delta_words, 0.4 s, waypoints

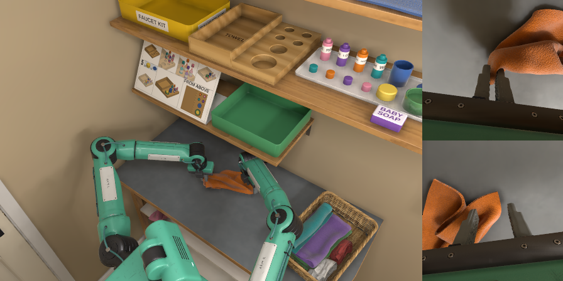R 143 1322 992, 10 99 4, 46 -1 -89, 46. L -76 1294 1026, 11 98 14, 97 -8 -22, 9. Base. Camera 1362, -3 71 70, 100 4 0

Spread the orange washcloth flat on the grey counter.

R right 1 down 1 away 1 tipaway 0 L up 1 near 1 close 4 B500500500
